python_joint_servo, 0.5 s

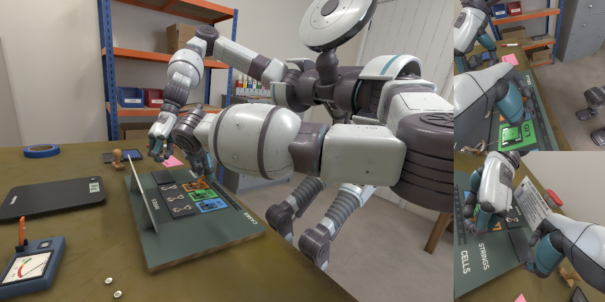R joints 163 49 -147 118 -103 21 -147, 700 -194 65, 0 0 -100, 77 64 0, 3, tips 24 41 134, 27 76 135, 9 54 93. L joints 115 34 -91 102 116 -61 -24, 590 -59 37, -41 2 -91, 0 100 2, 0, tips 24 -42 133, 27 -71 136, 9 -55 93. Torso joints 289. Base. Camera 918 526 357, -53 -79 -31, -84 53 9
right.servo_j([2.843, 0.856, -2.574, 2.059, -1.798, 0.371, -2.565])
right.gripper.move(0.003)
right.move_thumb(0.024, 0.041, 0.134)
right.move_index(0.027, 0.076, 0.135)
right.move_middle(0.009, 0.054, 0.093)
left.servo_j([2.012, 0.592, -1.594, 1.781, 2.032, -1.056, -0.425])
left.gripper.move(0.000)
left.move_thumb(0.024, -0.042, 0.133)
left.move_index(0.027, -0.071, 0.136)
left.move_middle(0.009, -0.055, 0.093)
torso.move(0.289)
base.move(0.000, 0.000, 0.000)

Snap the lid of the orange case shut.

right.servo_j([2.842, 0.854, -2.573, 2.058, -1.799, 0.372, -2.563])
left.servo_j([2.105, 0.641, -1.638, 1.933, 1.703, -0.877, -0.351])
left.move_thumb(0.025, -0.053, 0.129)
left.move_index(0.029, -0.059, 0.132)
left.move_middle(0.009, -0.054, 0.089)
